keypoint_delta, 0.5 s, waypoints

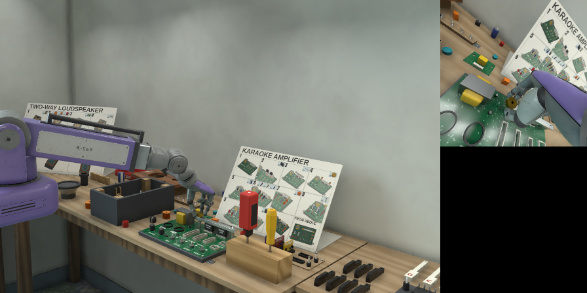R -56 572 1610, 0 100 0, 77 0 63, 22, tips 14 28 122, 24 64 123, 6 66 123, -8 29 65, -17 31 57. Base. Camera 646, 1 21 98, 100 -3 0

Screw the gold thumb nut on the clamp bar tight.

R501500499539500477459500524t501497500i500506500m500505500r499502512l499501511 B500500500
